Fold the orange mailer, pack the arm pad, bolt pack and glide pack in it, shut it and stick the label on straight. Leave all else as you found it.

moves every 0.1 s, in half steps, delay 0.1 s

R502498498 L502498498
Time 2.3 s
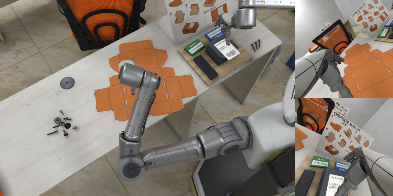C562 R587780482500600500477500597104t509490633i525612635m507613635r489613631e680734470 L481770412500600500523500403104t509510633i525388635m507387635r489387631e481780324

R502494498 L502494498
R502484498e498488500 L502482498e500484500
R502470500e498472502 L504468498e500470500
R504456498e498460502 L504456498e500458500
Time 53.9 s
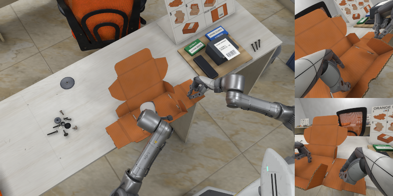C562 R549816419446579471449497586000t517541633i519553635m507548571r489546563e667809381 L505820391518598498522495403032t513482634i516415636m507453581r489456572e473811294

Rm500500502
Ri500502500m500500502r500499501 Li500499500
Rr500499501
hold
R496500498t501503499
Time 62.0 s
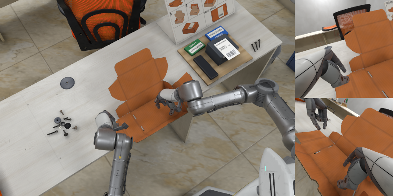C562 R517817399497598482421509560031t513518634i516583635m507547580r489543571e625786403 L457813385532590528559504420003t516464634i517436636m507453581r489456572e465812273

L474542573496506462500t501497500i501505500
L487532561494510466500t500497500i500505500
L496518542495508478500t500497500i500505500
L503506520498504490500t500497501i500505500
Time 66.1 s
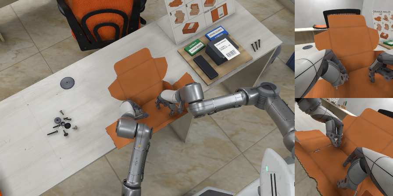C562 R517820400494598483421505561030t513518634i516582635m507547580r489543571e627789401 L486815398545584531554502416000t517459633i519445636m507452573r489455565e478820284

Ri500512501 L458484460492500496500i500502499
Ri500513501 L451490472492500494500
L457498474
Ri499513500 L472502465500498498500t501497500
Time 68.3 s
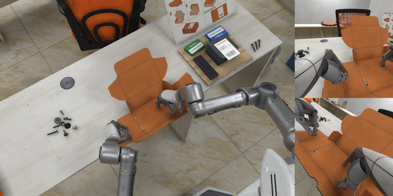C562 R517820400494598483421506561030t513518634i516582636m507547580r489543571e627789402 L473816370547582533560498420000t517457634i518444635m507453574r489456566e474823257

Ri499518499 L534510416492496500500m500499499
L541518434490498500500r500499500
L544524458
L548522490m500500501
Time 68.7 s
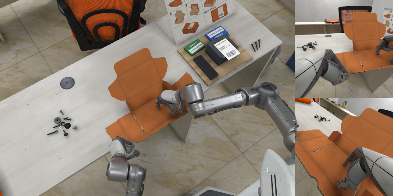C562 R517820400494598483421506561031t513518634i516583635m507547580r489543571e627789401 L480819354546584531562495422000t517457634i518444635m507452573r489455565e479826244

Ri500518500 L547516514
L531504527498500498500
L513492529
L496482532498500500500
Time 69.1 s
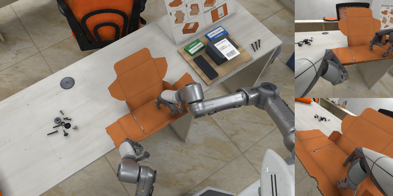C562 R517820400494598483421506561031t513518634i516583635m507547580r489543571e627789402 L488821357546584530562493422000t517457634i518444635m507453573r489455565e482828250

L484478535498500500500
L482478539498498500500r500500501
L484480543498498500500
L492482544498498500500
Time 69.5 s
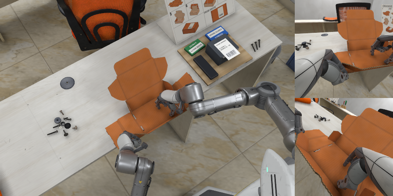C562 R517820400494598483421506561031t513518634i516585635m507547580r489543571e627789402 L485817365546584529563492423000t517457634i518444635m507453573r489455565e478825260

L500486544498498500500
Ri499516500 L512488541498498500500
L520490541498496498500
L528496539496496496500
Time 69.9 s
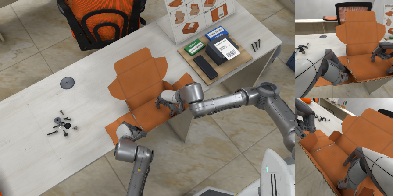C562 R517820400494598483421506561032t513518634i516585635m507547580r489543571e627789402 L486814374546584528564490424000t517457634i518445635m507453573r489455566e477823271

L532502535496496494500
Ri499515500 L535508528498496494500t503485494i503515494
L537514520498496494500t502491497i502509497m500500497r500499497
L540518508498496494500t500499499i500502499
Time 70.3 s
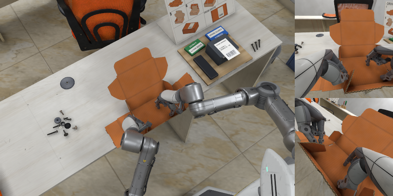C562 R517820400494598483421506561032t513518634i516585635m507547580r489543571e627789402 L493815381549583527566485426000t518456633i520445635m507452573r489455566e481824278

Ri500515501 L540518498
Ri500514501 L532516492500498498500m500500501r500500501
L520512493i500502500m500500502r500501502
L496500498500502500500m500500502
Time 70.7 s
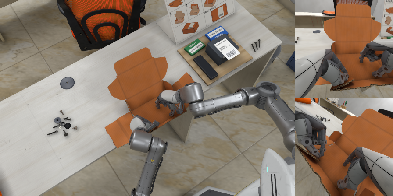C562 R517820400494598483421506561032t513518634i516585636m507547580r489543571e627789402 L501818381551582528567483428000t517457633i519444635m507453571r489454564e486827278

L470488501500504502500t501494498i501509497m500500502r500501501
L448478495502504506500t502489496i502514494m500500499r500499499
L431476483506504508500t501497499i501503498m500500497r500499497
Ri499514500 L418486468514508507500t500499500i500500499
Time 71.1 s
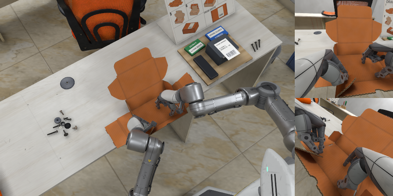C562 R517820400494598483421506561031t513518634i516584636m507547580r489543571e627789402 L493815380549583527565486426000t517457633i519446635m507452572r489455564e480824275

Ri499513499 L414500458520514507500i500501500m500500499r500501500
L422506464524514505500i500502500m500500502r500501502
L437510475522512501500
L463508488514508499500m500500502r500500502
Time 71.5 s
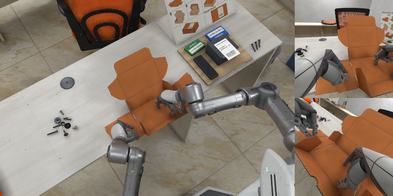C562 R517820400494598483421506561032t513518634i516585635m507547580r489543571e627789401 L476815373548580535558500419000t517457633i519444636m507453571r489455564e475823259

L488502497506502500500
Lm500500501
Ri500512501
hold
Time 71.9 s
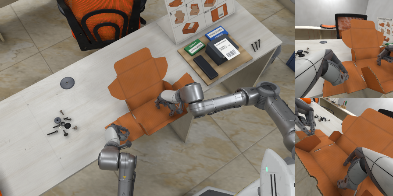C562 R517820400494598483421506561032t513518634i516585635m507547580r489543571e627789402 L473815372549579537557504418000t517457633i519444636m507453573r489455565e475823257

hold
Ri500512501 L494498504490506506500t500501500i500499500m500500501r500500501
Ri500511501 L484494509479512517500t498511501i498488502m500500503r500501503
L475488515467516526500t496522501i498478501m500500506r500501505
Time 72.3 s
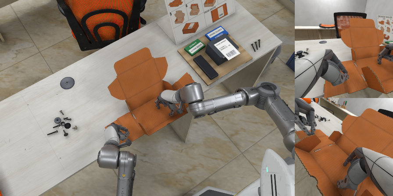C562 R517820400494598483421506561031t513518634i516584636m507547580r489543571e627789402 L471815372546584529553501415000t517460633i518441636m507453574r489456566e470819260

L469486520461520530500t496523500i498474500m500500506r500501505
L465488522461522532500m500500502
L463492524467518528500i499491499m500500501
L461500532479510517500
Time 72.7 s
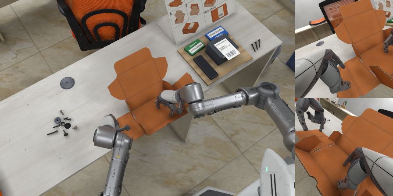C562 R517820400494598483421506561031t513518634i516584636m507547580r489543571e627789402 L463814376528596499541487410032t513482633i516415636m507453579r489457571e457803274

L460510538490504506500i500500499
L468514536t500500501
L477510525
L489504513t500499500
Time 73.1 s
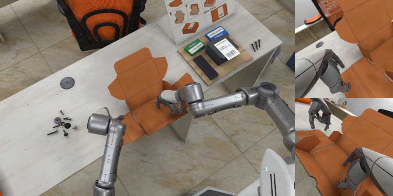C562 R517820400494598483421506561031t513518634i516584636m507547580r489543571e627789402 L456816382526596494540483410033t513483634i516416635m507453580r489457571e456798281

L496502504i500501500
L502508500t500499500
L504516498
L506518492
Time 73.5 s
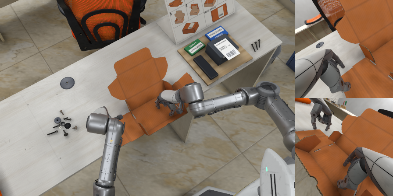C562 R517820400494598483421506561031t513518634i516584636m507547580r489543571e627789402 L455818383525597494540484410032t513482634i516416635m507453580r489457571e457799281

Ri499511500 L509516488
L509510486
L507504488
Ri500510500 L506502490
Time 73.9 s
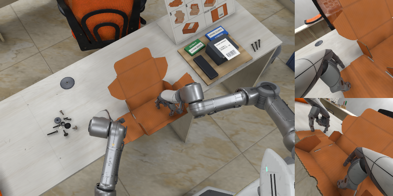C562 R517820400494598483421506561031t513518634i516584635m507547580r489543571e627789402 L457820380525597495540485410031t513482634i516416635m507453580r489457571e457801278

R504520498 L506502492
R504520496496502496500 L508502490
R504520494 L509502486i500502500
R502518494496502494500i500509501 L509504486i500503500
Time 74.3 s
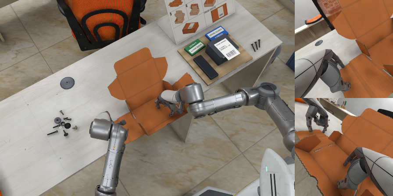C562 R517820399493598483421505561032t513518634i516586635m507547580r489543571e627790401 L458819378525597495540485410033t513482634i516412635m507453580r489457571e457802276

Ri500508501 L508502490i500506500
R502520496i500507501 L504492490500500498500i501509500
Ri500507501 L501482486502498496500i501510500
L500476466511492487500i501509500
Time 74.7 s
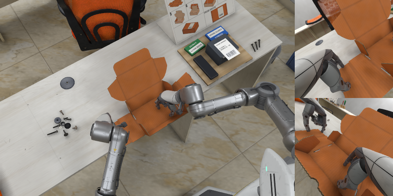C562 R517820399494598483422506562031t513518634i516584635m507547580r489543571e627790401 L459818376526596497541486410033t513482634i516414636m507453580r489457571e457802274

L499480442519484479500
L501488428525480473500i500499500
Ri500507501 L502496422527480471500i500496500
L506506420527484473500
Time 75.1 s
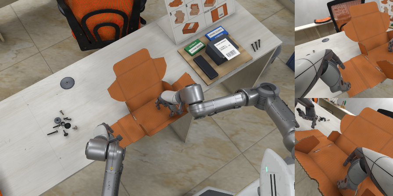C562 R517820399494598483422506562032t513518634i516584635m507547580r489543571e627790401 L460814362542589518551493414030t513482634i516418636m507453580r489457571e462811254

L510516421525488475500
L513526427521490479500e568548407
Ri499507501 L513532437519494483500
L512534457513496487500
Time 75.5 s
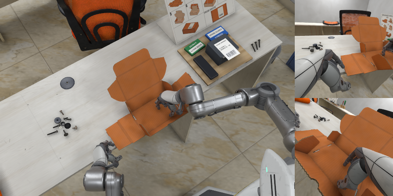C562 R517820399494598483422506562032t513518634i516584635m507547580r489543571e627790401 L463819347553577536556500417031t513482634i516417636m507453580r489457571e475821233

L507530480
Ri500506501 L504518494502500496500
hold
R504520498 L500502500
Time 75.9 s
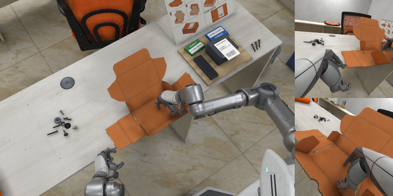C562 R517820399494598483422505562031t513518634i516584636m507547580r489543571e627790401 L464823344555574539557500418031t513482634i516417636m507453580r489457571e480823229

hold
hold
R502520498496498494500 L500502506500502502500
R502520500496496494500 L500506510500504502500
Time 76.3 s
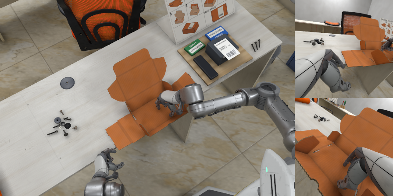C562 R517820399494598483421506561031t513518634i516584636m507547580r489543571e627790401 L464823344555574538557501418031t513482634i516417636m507453580r489457571e480823229

R502520500496496496500 L507510512
R502520500496496496500i500507500 L513512511
L515506513
L515500515
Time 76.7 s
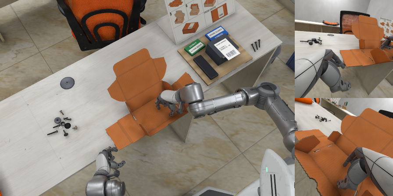C562 R517820399494598483420505559030t513518634i516582635m507547580r489543571e627789402 L465825347555574538556501417030t513482634i516418635m507453580r489457571e481824231

L519488517498504500500
Ri500509501 L523474521498506500500i500497500
L527456523498512502500
L527444521496516504500
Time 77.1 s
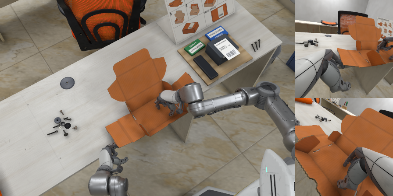C562 R517820400494598483420506559030t513518634i516582635m507547580r489543571e627789402 L470820351556575534552500415031t513482634i516416635m507453580r489457571e477823236

L531440523496520506500i500499500
Ri499510501 L535442528498520506500
L541448530498516506500e469480558
L546452532498512504500i501500500e479486559
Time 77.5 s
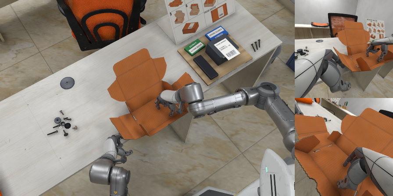C562 R517820399494598483420506559030t513518634i516582635m507547580r489543571e627789402 L477808356557578525540500409032t513482634i516415635m507453580r489457571e468817246

Ri500511501 L548454534500510506500
L550458534502506510500i501501500
L554464533500504510500i500501500
L554472533498502508500
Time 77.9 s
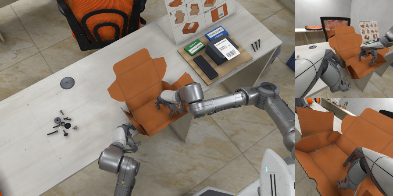C562 R517820399494598483420506559031t513518634i516582635m507547580r489543571e627789402 L488799363553582523536503407031t513482634i516416635m507453580r489457571e465814258

L545482530498500506500
R502520498i499511500 L531490521500500504500
Ri499512500 L504498502
L479506485
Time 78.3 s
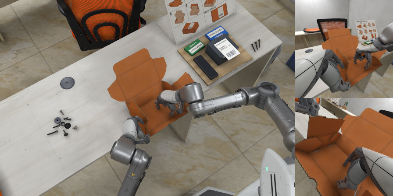C562 R517820399494598483420505559031t513518634i516582635m507547580r489543571e627789402 L494797367550584522536504407031t513482634i516417635m507453580r489457571e465814265

L457516472502500498500
L444524465502500496500e501506440
Ri500512501 L442532463502500494500e507508436
L444536463e507506438
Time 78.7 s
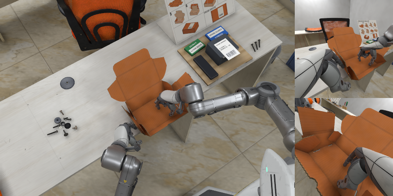C562 R517820399494598483420506559031t513518634i516583635m507547580r489543571e627789401 L483801360552582523536504407031t513482634i516417635m507453580r489457571e465814253

L444526463500500496500e501498446
Ri500513501 L444508463e494490454
L452496468
L467492478500500500500
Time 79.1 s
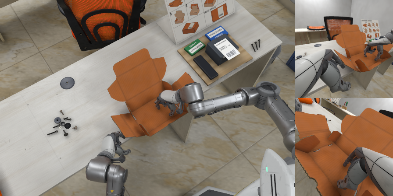C562 R517820399494598483420506559031t513518634i516583635m507547580r489543571e627789401 L471804352554581524536503407031t513482634i516417635m507453580r489457571e464813243

L481494489
Ri499513501
hold
hold
Ri499514501 L492486496t499504500i500496500
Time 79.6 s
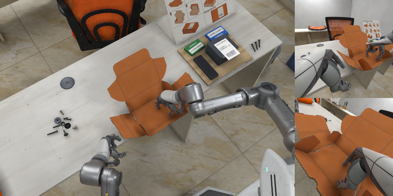C562 R517820399494598483420505559031t513518634i516583635m507547580r489543571e627789401 L469804350554581524536503407031t513482634i516417635m507453580r489457571e464812241

L484472493498500502500t499507500i500493500
Ri500514501 L486448497498500506500t498510500i500490500
Ri500515500 L492434508498500508500t499509500i500491500
L500446532498498502500i500494500
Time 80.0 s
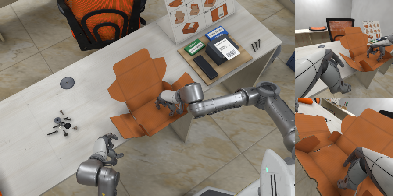C562 R517820399494598483420505559031t513518634i516582636m507547580r489543571e627789402 L466796349551583523536504407044t512490634i516408635m507453580r489457571e458805243

L507470554500494492500
L514492573505492484500
L516506583507492480500
L516514585507490478500
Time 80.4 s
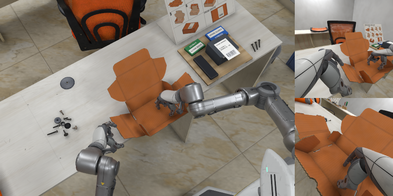C562 R517820399494598483420505559031t513518634i516583636m507547580r489543571e627789402 L468790362556578526540502408050t511494634i516404635m507453580r489457571e457806257

L516516585509490478500e535534568
Ri500516500 L524520581507492480500e539536566
L530524575505492484500e539530556
L531524555506494490500
